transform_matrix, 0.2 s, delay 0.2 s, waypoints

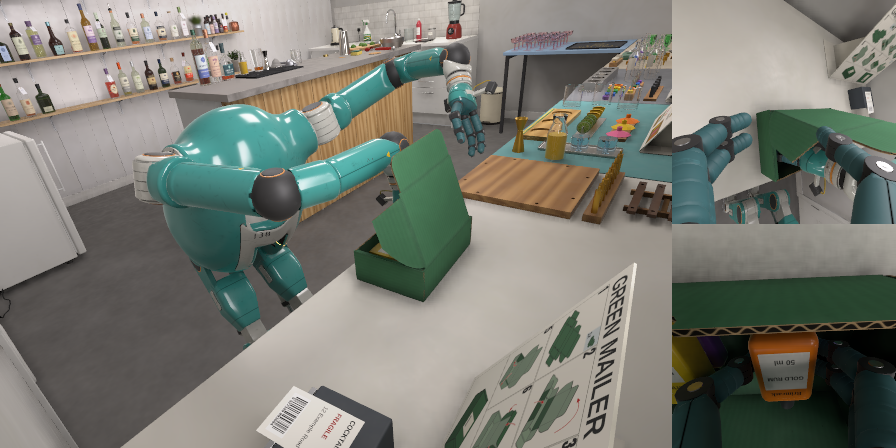R 490 165 823, 25 5 -97, -17 98 1, 43, tips 0 -29 145, 12 31 146, -12 31 146. L 515 324 1022, 49 -51 -71, -2 -82 57, 65, tips 0 42 145, 12 -40 146, -12 -40 147. Base. Camera 974 -503 1326, -67 58 -47, 69 72 -11
right matrix: -0.951 -0.173 0.255 0.490 -0.164 0.985 0.054 0.165 -0.260 0.010 -0.965 0.823; gripper: 0.043; thumb: 0.000 -0.029 0.145; index: 0.012 0.031 0.146; middle: -0.012 0.031 0.146
left matrix: 0.873 -0.017 0.488 0.515 0.267 -0.820 -0.507 0.324 0.409 0.572 -0.711 1.022; gripper: 0.065; thumb: 0.000 0.042 0.145; index: 0.012 -0.040 0.146; middle: -0.012 -0.040 0.147
base: 0.000 0.000 0.000

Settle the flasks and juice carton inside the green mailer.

right matrix: -0.951 -0.172 0.258 0.491 -0.163 0.985 0.053 0.165 -0.263 0.008 -0.965 0.822; gripper: 0.054; thumb: 0.000 -0.035 0.146; index: 0.012 0.037 0.146; middle: -0.012 0.036 0.146
left matrix: 0.873 -0.014 0.487 0.515 0.270 -0.818 -0.508 0.325 0.406 0.575 -0.711 1.023; index: 0.012 -0.041 0.146
